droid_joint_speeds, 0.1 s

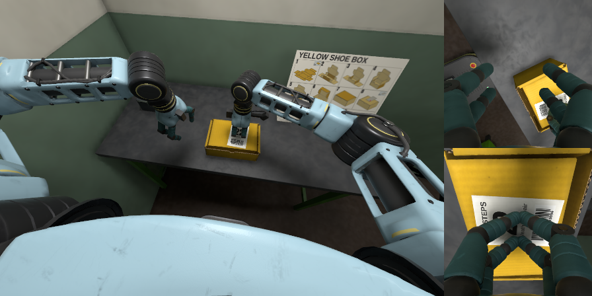R joints 74 12 -83 80 73 -91 -115, 483 2 91, 0 0 -100, -100 -2 0, 0, tips 18 -3 130, 19 7 131, -19 5 131, -19 -5 130. L joints 107 63 -105 132 82 -81 -132, 410 202 189, 24 2 -97, 90 -37 21, 59, tips 19 38 131, 19 -38 131, -19 -38 131, -19 38 131. Torso joints 682. Base. Camera 120 13 585, 49 8 -87, 16 -99 0

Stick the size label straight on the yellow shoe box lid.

[-0.07, 0.13, -0.01, 0.42, -0.04, -0.05, 0.28, 1.00, 0.000, 0.000, 0.000, 0.000, 0.000, 0.000, 0.000, 0.000, 0.000, 0.000, 0.000, 0.000, 0.00, 0.00, 0.00, 0.00, 0.00, 0.00, -0.01, 0.47, 0.000, 0.000, 0.000, 0.000, 0.000, 0.000, 0.000, 0.000, 0.000, 0.000, 0.000, 0.000, 0.001, 0.000, 0.000, 0.00]
